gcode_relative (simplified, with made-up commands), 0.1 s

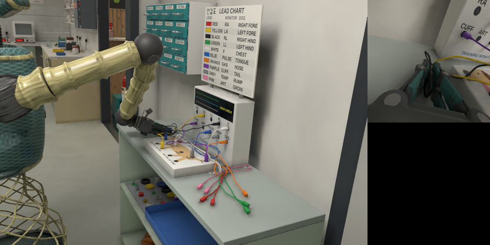R 763 -63 790, 88 -32 -36, -34 -94 0, 11. Base. Camera 55 -1498 1328, 47 84 -29, 88 -48 4

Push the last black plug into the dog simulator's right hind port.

G91 G1 X-1.0 Y1.0 Z10.9 A-0.4 B0.1 C0.5 S0.2
